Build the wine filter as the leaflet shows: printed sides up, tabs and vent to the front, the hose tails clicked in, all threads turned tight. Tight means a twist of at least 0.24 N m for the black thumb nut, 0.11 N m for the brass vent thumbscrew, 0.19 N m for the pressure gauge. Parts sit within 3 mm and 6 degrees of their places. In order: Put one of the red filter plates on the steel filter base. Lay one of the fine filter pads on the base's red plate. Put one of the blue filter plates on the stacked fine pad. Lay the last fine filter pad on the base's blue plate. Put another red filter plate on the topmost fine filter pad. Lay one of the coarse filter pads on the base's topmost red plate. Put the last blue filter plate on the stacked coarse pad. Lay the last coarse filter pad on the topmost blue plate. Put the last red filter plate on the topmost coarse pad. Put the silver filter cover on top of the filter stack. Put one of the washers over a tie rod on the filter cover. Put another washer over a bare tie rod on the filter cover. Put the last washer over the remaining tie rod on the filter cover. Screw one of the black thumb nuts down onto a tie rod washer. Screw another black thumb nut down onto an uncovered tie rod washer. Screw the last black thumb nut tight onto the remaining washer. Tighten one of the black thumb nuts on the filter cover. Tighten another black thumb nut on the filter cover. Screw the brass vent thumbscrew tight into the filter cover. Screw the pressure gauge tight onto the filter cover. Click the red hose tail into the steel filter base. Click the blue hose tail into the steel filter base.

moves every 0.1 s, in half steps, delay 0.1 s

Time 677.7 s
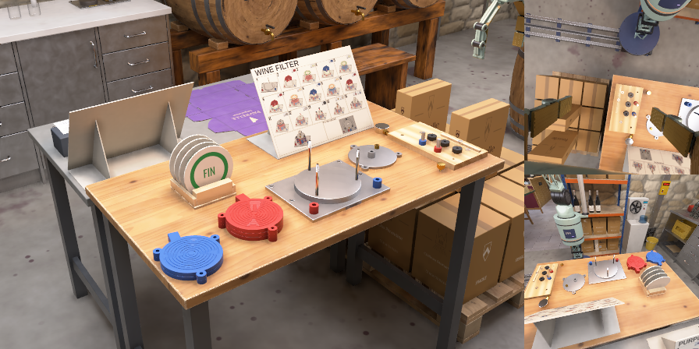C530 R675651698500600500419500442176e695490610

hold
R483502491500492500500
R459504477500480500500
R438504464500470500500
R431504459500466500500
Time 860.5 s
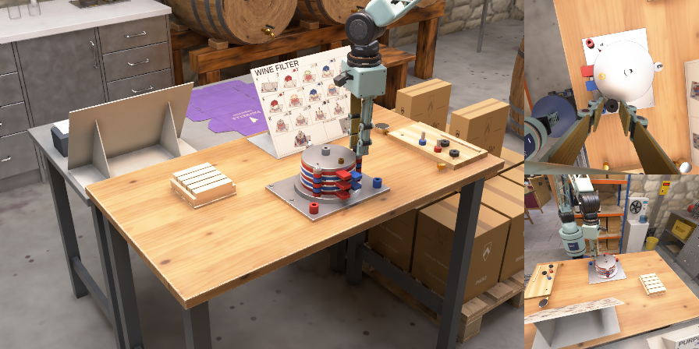C530 R564697639500600500463500593039e642541586

R500500500500422500500
R501500502500422500500
R500500500500422500500
R500500500500422500500
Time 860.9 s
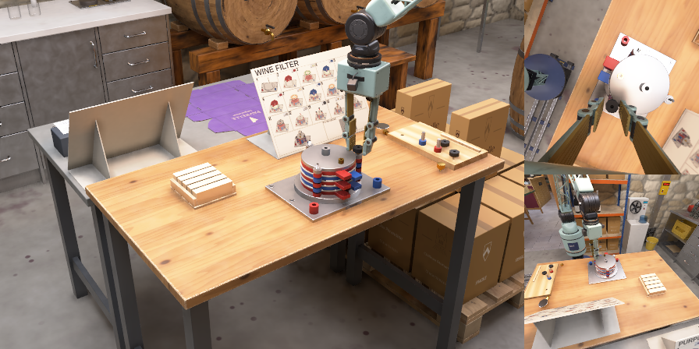C530 R564697639500600500416500555039e642540586

R500500500500422500500
R500500500500424500500
R500500500500424500500
R500500500500422500500
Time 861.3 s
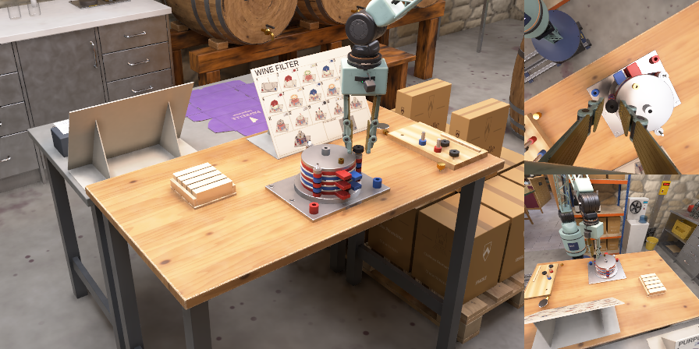C530 R564697639500600500401500490039e642540586

R500500500500422500500
R500500500500422500500
R500500500500422500500
R500500500500422500500
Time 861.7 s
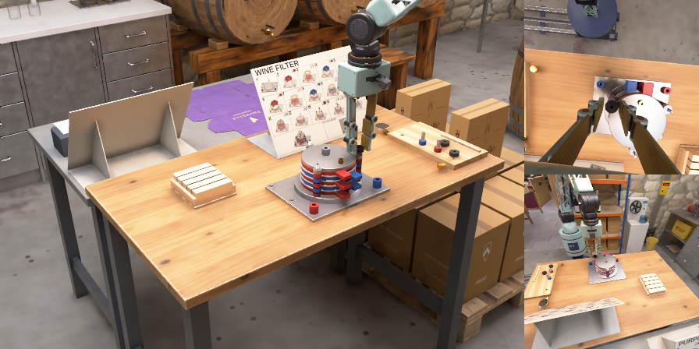C530 R564697639500600500420500440039e642540586

R500500500500422500500
R500500500500422500500
R500500500502422499500
R500500500502422499500
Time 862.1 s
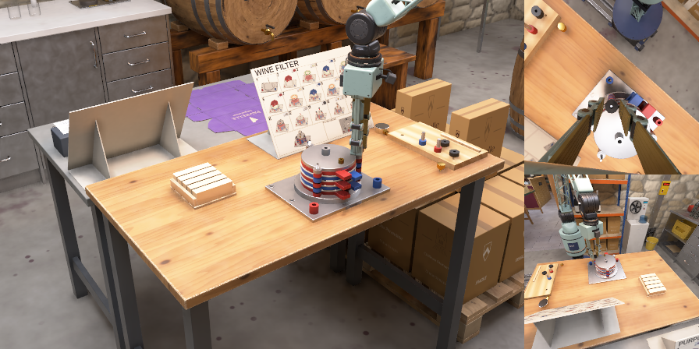C530 R564697639500600500469500405039e642540586

R500500500500422500500
R500500500500422500500
R500500500500424500500
R500500500500424500500
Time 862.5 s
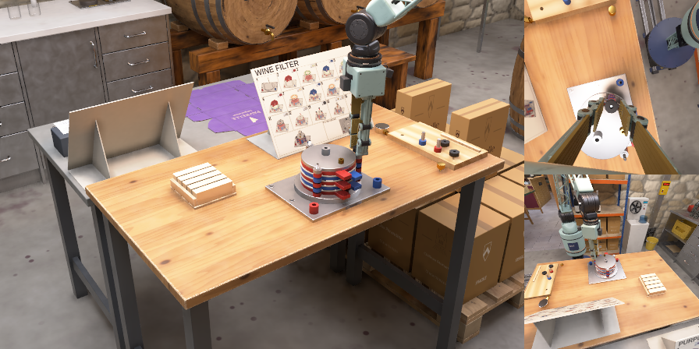C530 R564697639500600500529500404039e642540586

R500500500500422500500
R500500500500422500500
R500500500500422500500
R500500500500422500500
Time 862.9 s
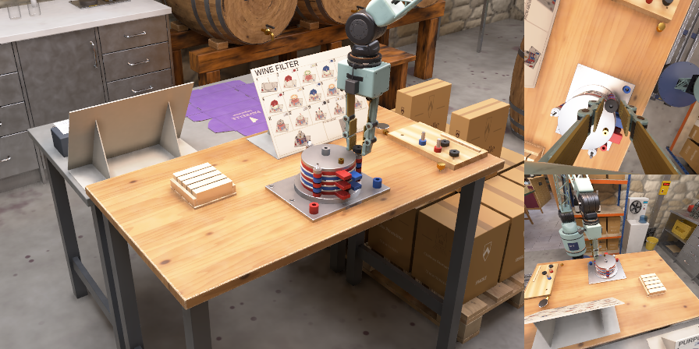C530 R564697639500600500583500445039e642541586

R500500500500424500500
R500500500500422500500
R500500500500422500500
R500500500500422500500
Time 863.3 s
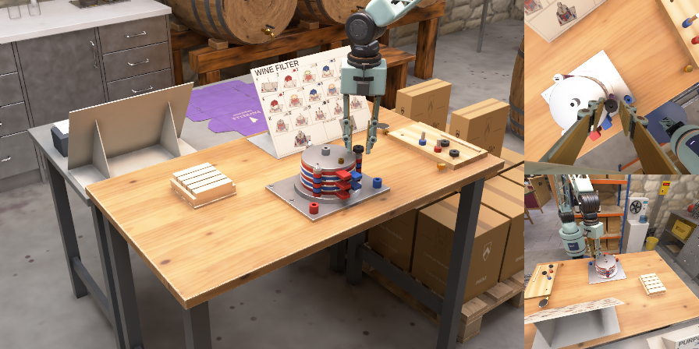C530 R564697639500600500600500503039e642541586

R500500500500422500500
R500500500500424500500
R500500500500434500500
R500502500500448500500
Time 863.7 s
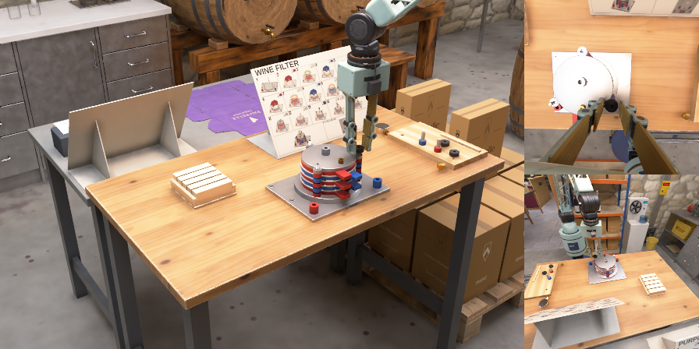C530 R564697639500600500585500553039e642541586

R500502500500468500500
hold
hold
R500500500500500500481
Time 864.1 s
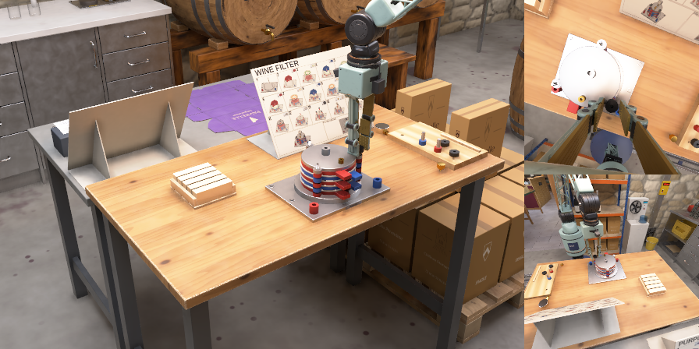C530 R564697639500600500568500573039e641541586

R500500500500500500500
hold
hold
hold
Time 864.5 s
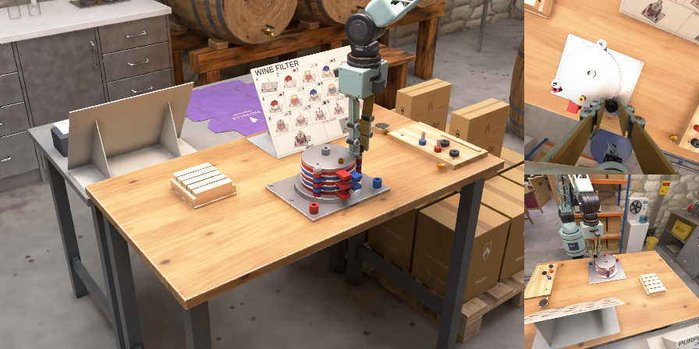C530 R564697639500600500568500573031e641541586

hold
R500500500500502500500
R500500500500528500500
R500500500500560500500
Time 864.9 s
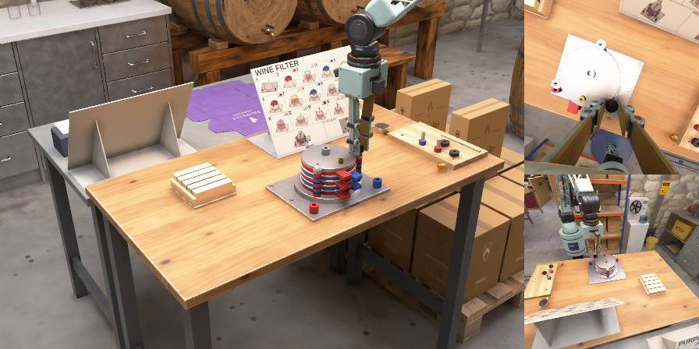C530 R564697639500600500571500571030e641541586

R500500500500576500500
R500500500500578500500
R500500500500578500500
R500500500500578500500
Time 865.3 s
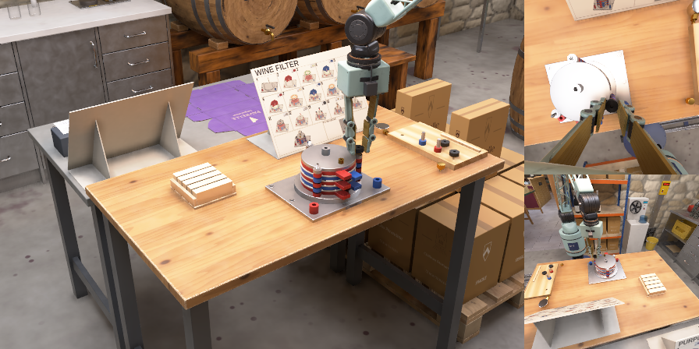C530 R564697639500600500598500520030e641541586

R501500502500578500500
R501500502500578500500
R503498501500578500500
R503498501500578500500
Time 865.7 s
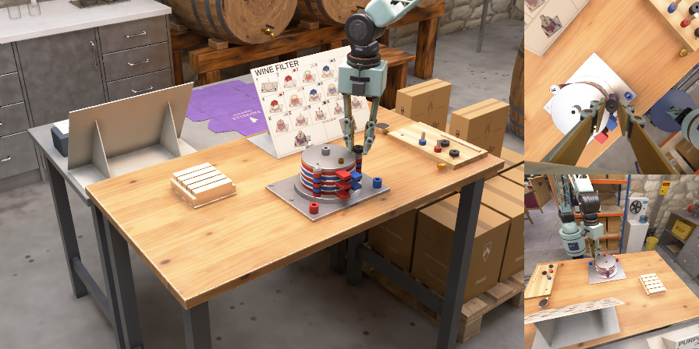C530 R564697639500600500592500460030e641541586

R503498501500578500500
R503498501500578500500
R503498501500578500500
R503498501500578500500
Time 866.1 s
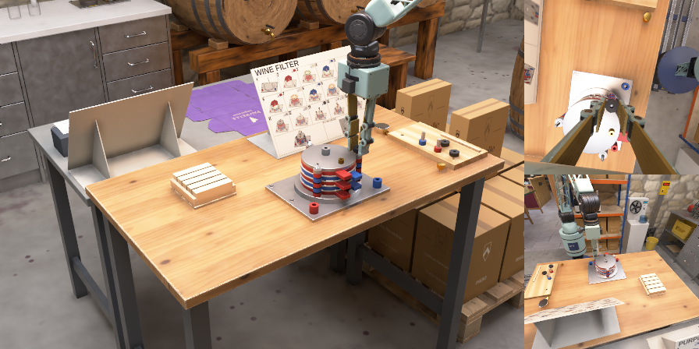C530 R564697639500600500552500415030e641541586

R503498501500578500500
R504498500499578498500
R504498500499578498500
R503498498499578498500
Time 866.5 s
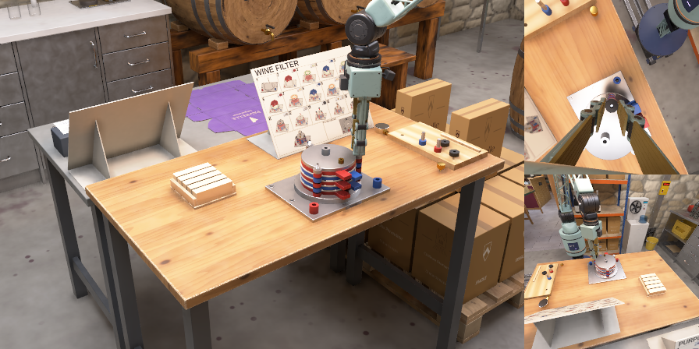C530 R564697639499600500494500400030e642541586

R503498498499578498500
R503498498499578498500
R503498498499578498500
R503498498499578498500
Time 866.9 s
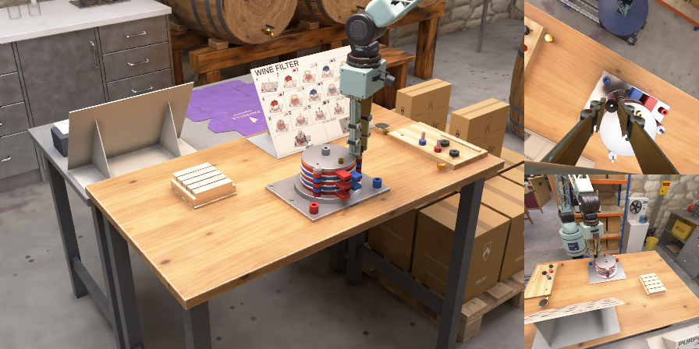C530 R564697639500600500437500422030e642541586

R503498498499578498500
R503498498499578498500
R502498496500578500500
R502498496500578500500
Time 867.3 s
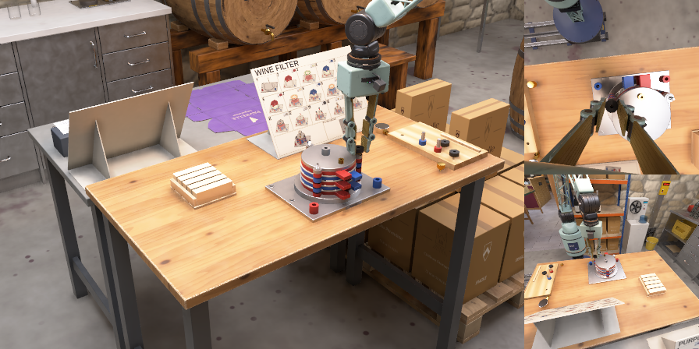C530 R564698639500600501404500472030e641541586

R502498496497576499500
R501498497497576499500
R501498497498578501500
R501498497500580500500
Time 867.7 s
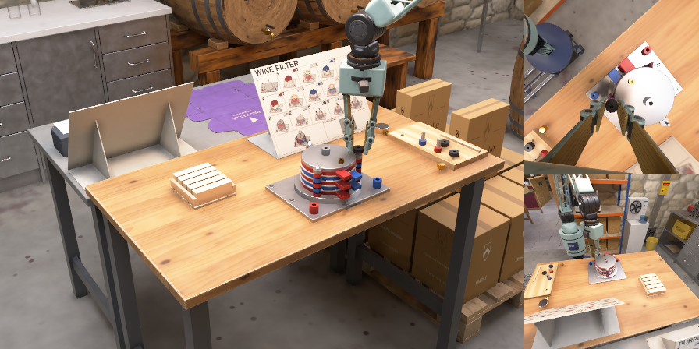C530 R564698639500600500405500532030e641541586

R501498497500578500500
R501498497500578500500
R501498497498578501500
R501498497498578501500
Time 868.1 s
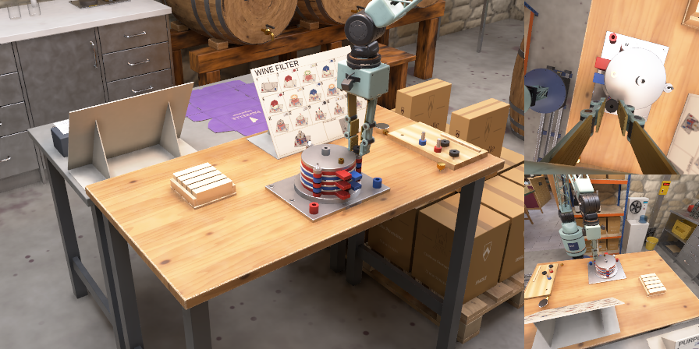C530 R564698639500600500441500581030e641541586

R499498498500578500500
R499498498500576500500
R499498498500578500500
R499498498501576502500
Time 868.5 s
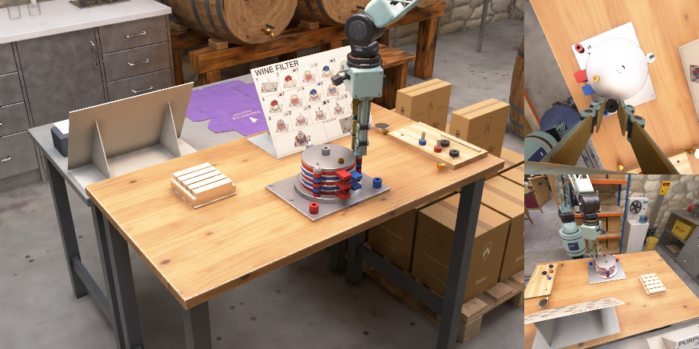C530 R564698639501600500498500600030e641541586

R499498498501564502500
R500498500500550500500
R500498500500528500500
hold
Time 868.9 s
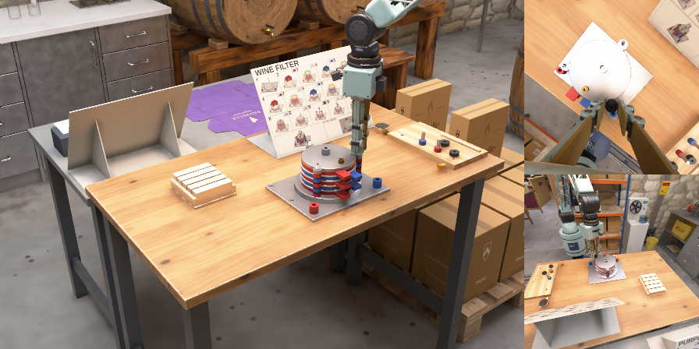C530 R564698639500600500541500591030e641541586

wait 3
R500496500
hold
hold
R500496500500500500510
R500496500500500500508
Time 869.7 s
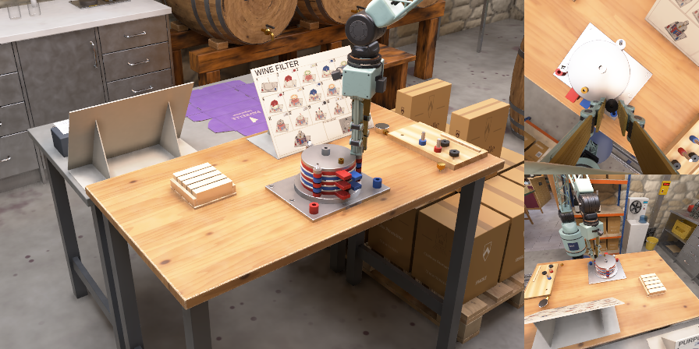C530 R564698639500600500542500591030e641541586

hold
R500496500
hold
hold
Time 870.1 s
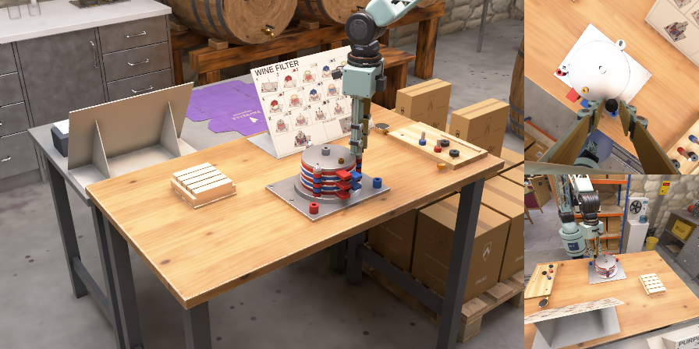C530 R564697639500600500542500591039e642540586

R500500500500482500500
R500500500500450500500
R500500500500428500500
R500500500500422500500
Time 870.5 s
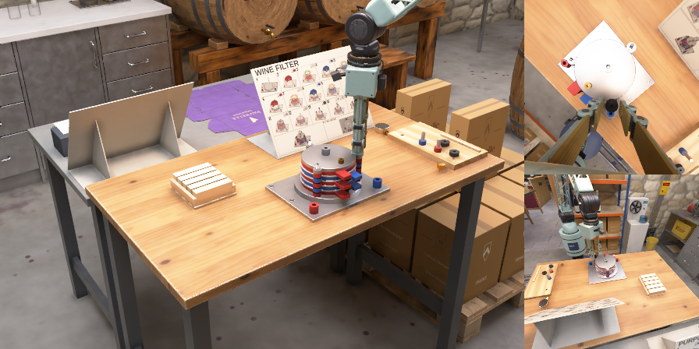C530 R564697639500600500518500598039e642540586

R500500500500422500500
R500500500500422500500
R500500500500422500500
R500500500500422500500
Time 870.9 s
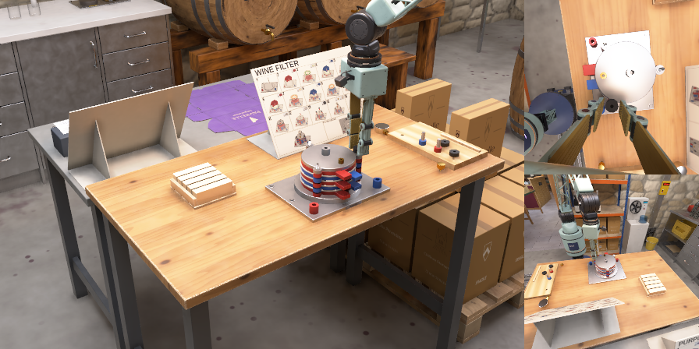C530 R564697639500600500458500591039e642540586

R500500500500422500500
R500500500500422500500
R500500500500422500500
R500500500500422500500
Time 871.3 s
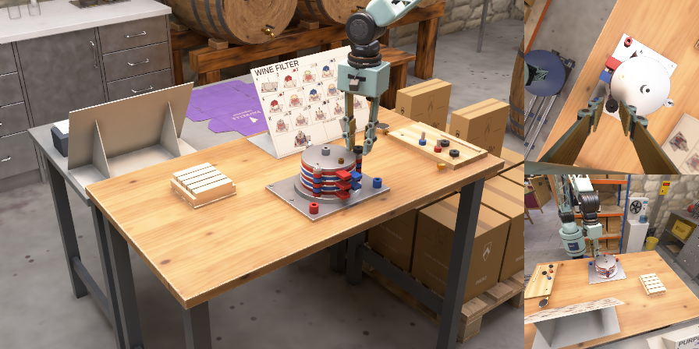C530 R564697639500600500413500550039e642540586

R500500500500422500500
R500500500500422500500
R500500500500422500500
R500500500500422500500
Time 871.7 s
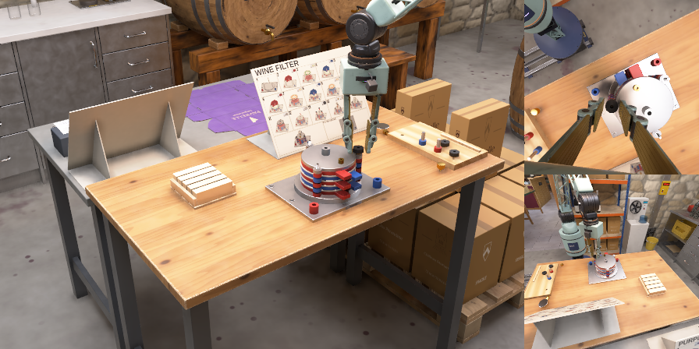C530 R564697639499600500400499491039e642540586

R500500500502424499500
R500500500502422499500
R500500500500422500500
R500500500500422500500
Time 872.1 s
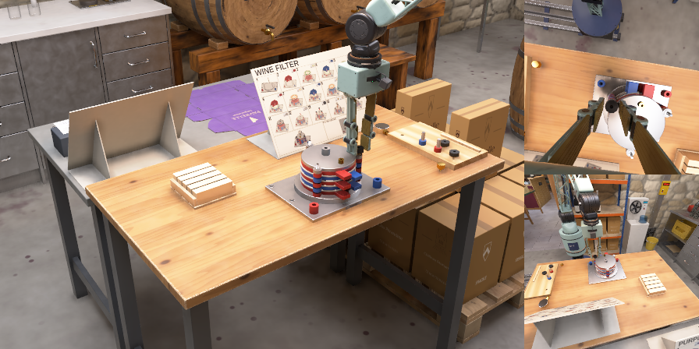C530 R564697639500600500424500435039e642540586

R500500500500422500500
R500500500500422500500
R500500500500424500500
R500500500500424500500
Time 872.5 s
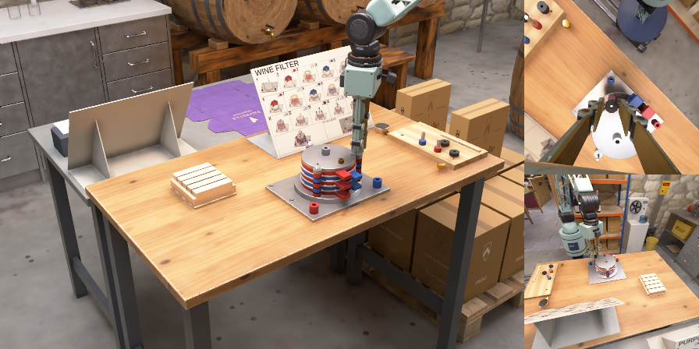C530 R564697639500600500474500403039e642540586

R500500500500422500500
R500500500500422500500
R500500500502422499500
R500500500502422499500
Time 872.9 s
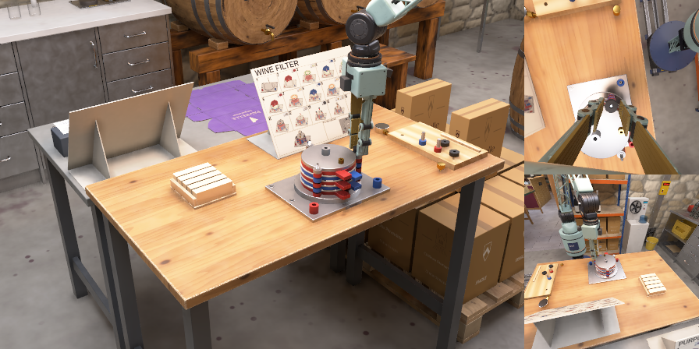C530 R564697639500600500534500406039e642540586

R500500500500422500500
R500500500500424500500
R500500500500422500500
R500500500500422500500
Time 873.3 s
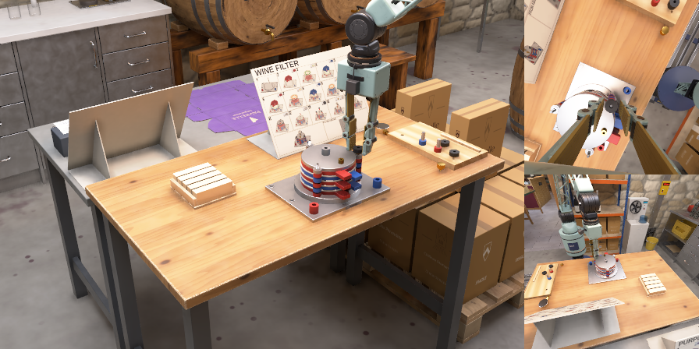C530 R564697639500600500582500443039e642540586

R500500500500422500500
R500500500500422500500
R500500500500422500500
R500500500500422500500
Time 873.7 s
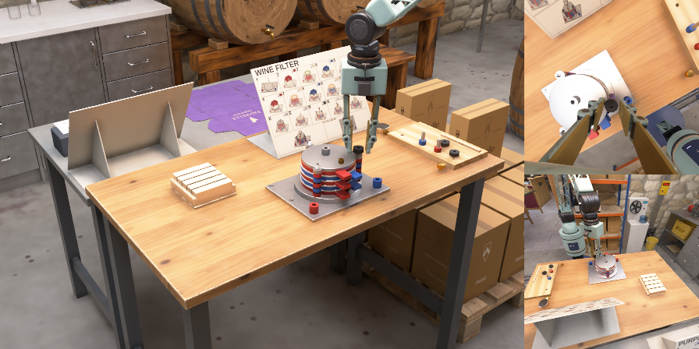C530 R564697639500600500600500501039e642540586

R500500500500424500500
R500500500500424500500
R500500500500432500500
R500502500500444500500
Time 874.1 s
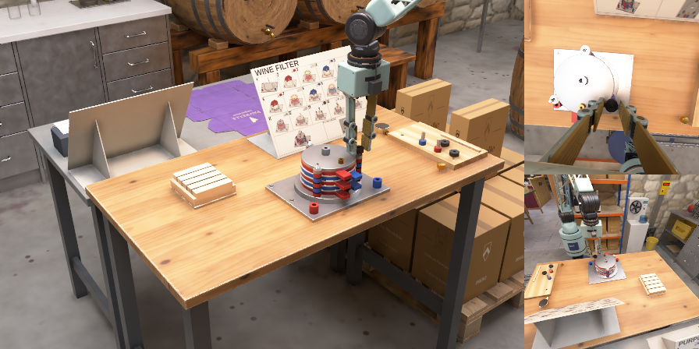C530 R564697639500600500582500557039e642540586

R500502500500466500500
hold
hold
R500500500500500500481
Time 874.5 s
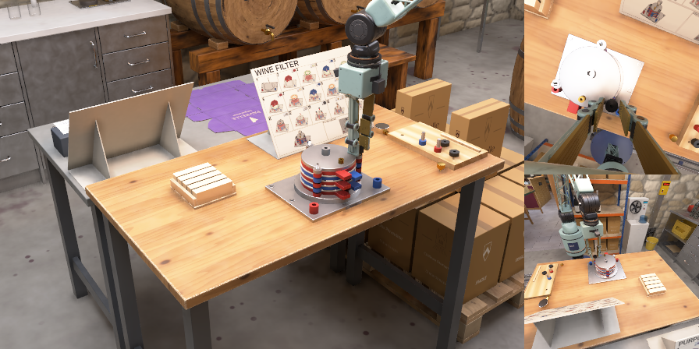C530 R564697639500600500568500573039e642541586

R500500500500500500500
hold
hold
hold
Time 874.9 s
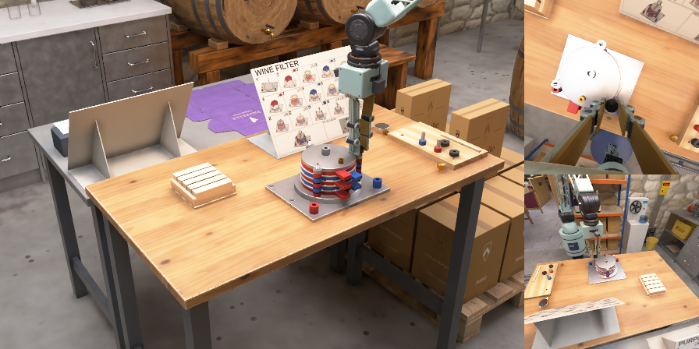C530 R564697639500600500569500573030e642541586

hold
R500500500500502500500
R500500500500524500500
R500500500500556500500
R500500500500574500500
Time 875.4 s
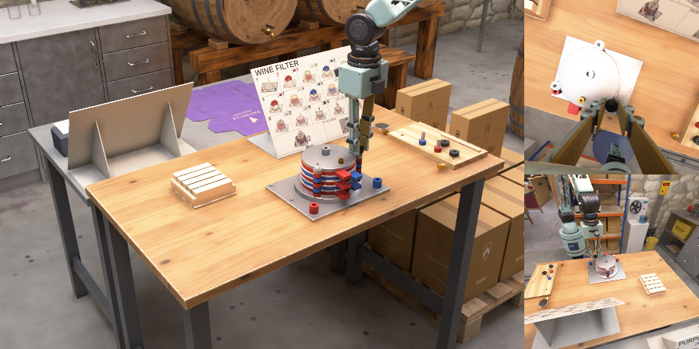C530 R564697639500600500574500567029e642541586

R500500500500578500500
R500500500500578500500
R500500500500578500500
R501500502500578500500
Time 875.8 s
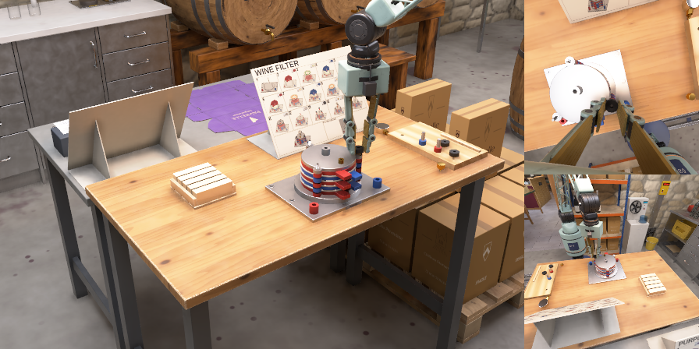C530 R564697639500600500599500514029e642541586

R501500502500578500500
R503500501500578500500
R503500501500578500500
R503500501500578500500
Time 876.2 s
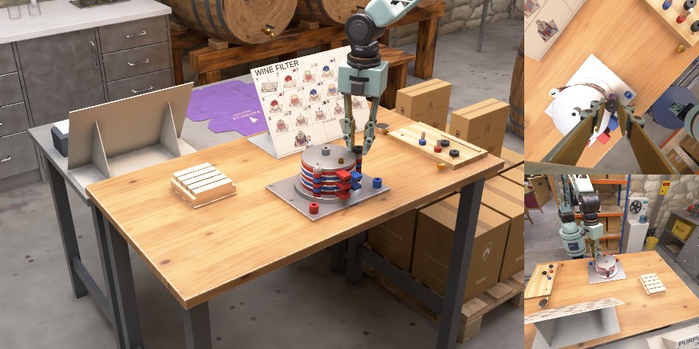C530 R564697639500600500589500455029e641541586

R503500501500578500500
R503500501500578500500
R503500501500578500500
R503500501500578500500
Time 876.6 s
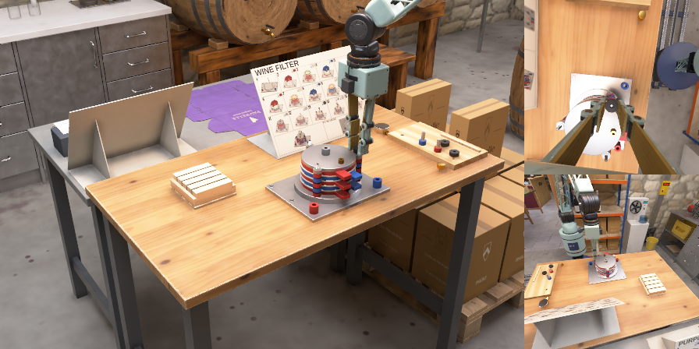C530 R564697639500600500547500412029e641541586

R502500499500578500500
R502500499500578500500
R502500499499578498500
R500500500499578498500
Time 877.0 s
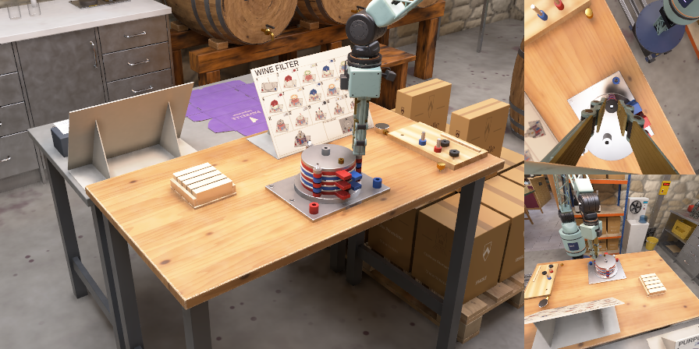C530 R564697639500600500488500401028e642541586

R500500500500578500500
R502500499500578500500
R502500499500578500500
R500498500500578500500
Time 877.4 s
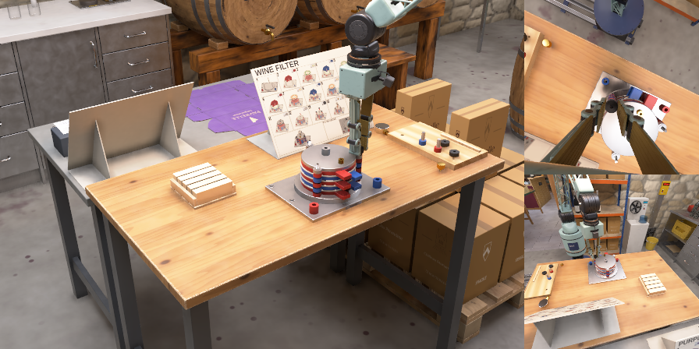C530 R564697639500600500433500426028e641541586

R500498500500578500500
R502498499500578500500
R502498499500578500500
R502498499500578500500
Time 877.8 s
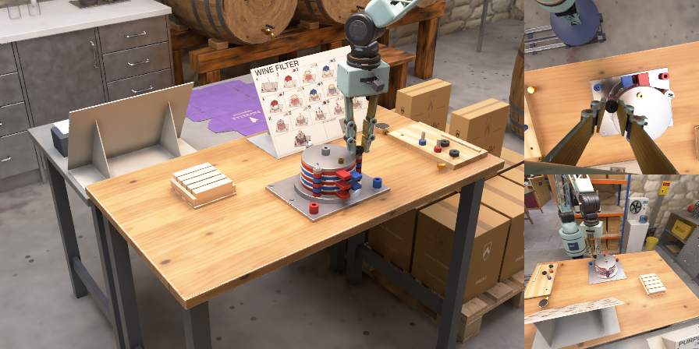C530 R564697639500600500401500485028e641541586

R502498499500578500500
R502498499500578500500
R502498499500578500500
R502498499500578500500
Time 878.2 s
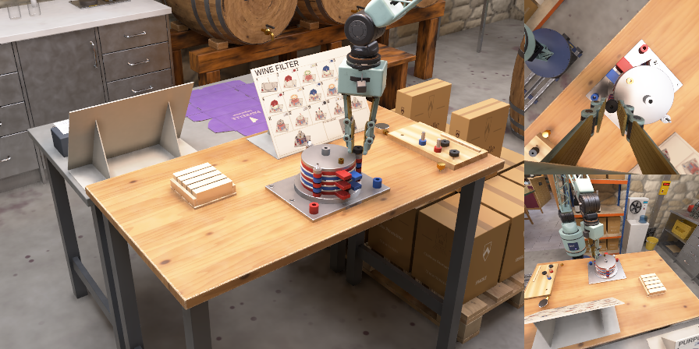C530 R564697639500600500411500545028e641541586

R502498499500578500500
R502498499500578500500
R502498499500578500500
R502498499500578500500
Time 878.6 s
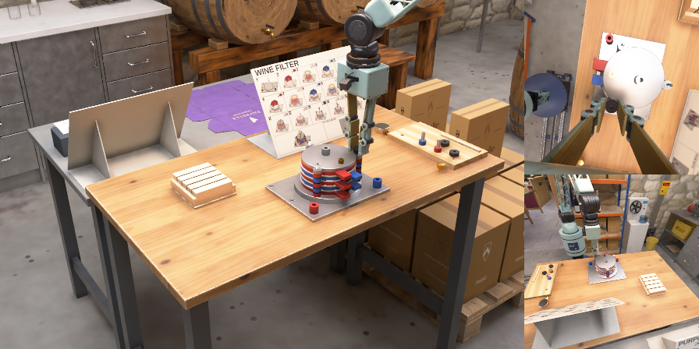C530 R564698639500600500446500584028e641541586

R502498499500578500500
R502498499500578500500
R502498499500576500500
R502498499500566500500
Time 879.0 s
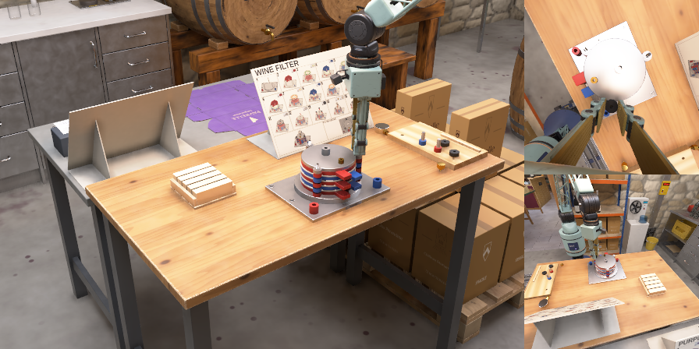C530 R564698639500600500504500600028e641541586

R502498499500552500500
R502498499500528500500
R502498499500508500500
hold
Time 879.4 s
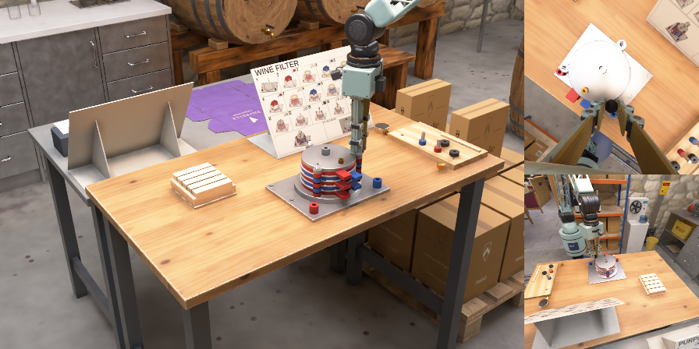C530 R564698639500600500542500591028e641541587

hold
R502498499500500500511
hold
hold
hold
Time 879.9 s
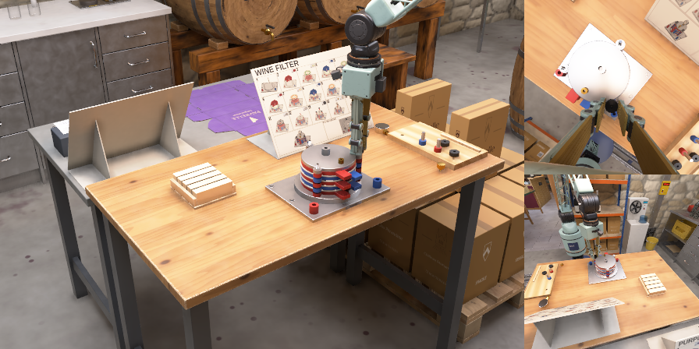C530 R564697639500600500543500590036e641541587

hold
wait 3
R500502500
hold
hold
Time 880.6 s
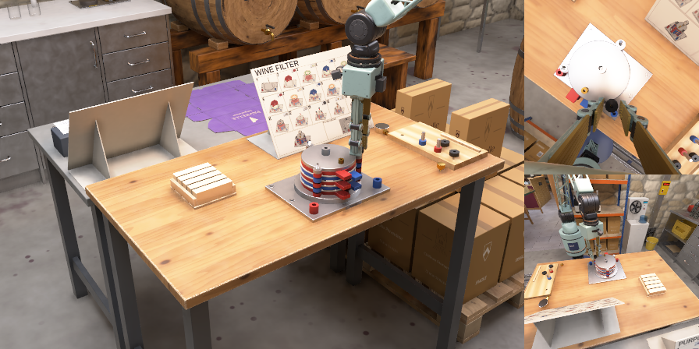C530 R564697639500600500543500590040e641541586

hold
R500474500
R502452499
R510454506500498500500
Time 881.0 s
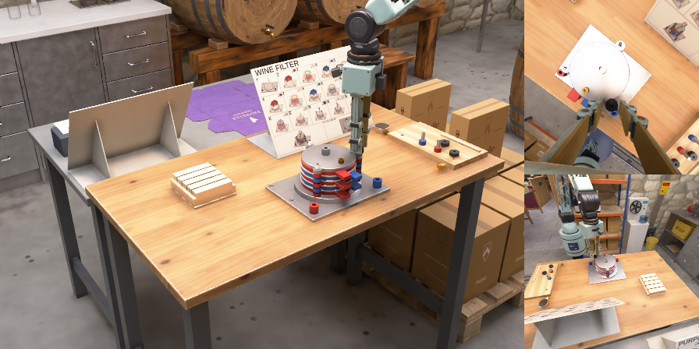C530 R564694639500600500543500590040e642540586

R521478516500494500500
R542496533500488500500
R564504547500480500500
R576514556499476498500
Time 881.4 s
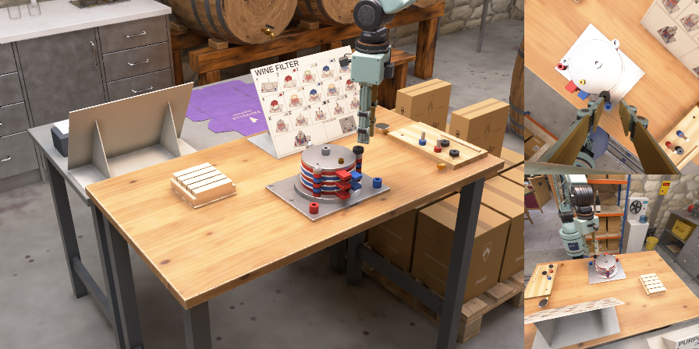C530 R571689644499600500536500593040e648537585

R578518557501476497500
R579522558502476499500
R579522558502476499503
R579524558502476496500
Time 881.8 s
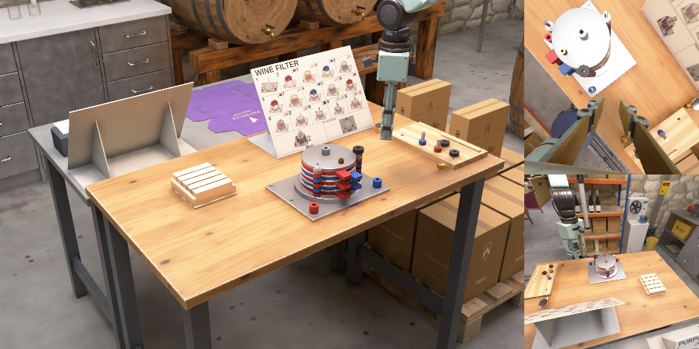C530 R589694657499600499518501598040e655536592

R578524557502476496500
R578524557502476496500
R579524558503476498500
R578522559503476498500
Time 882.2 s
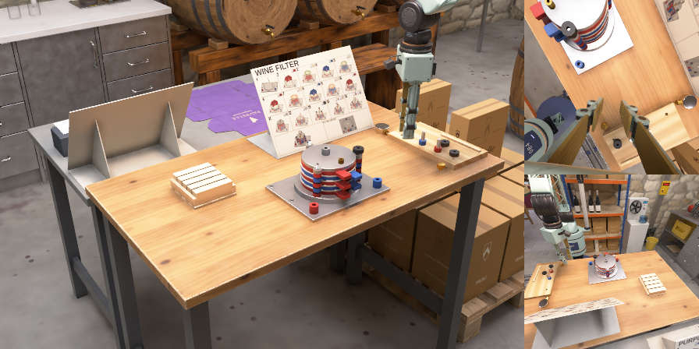C530 R606699670499600499499501600043e662537599

R579522558502476496500
R579524558502476496500
R579524558502476496500
R578524557503476498500
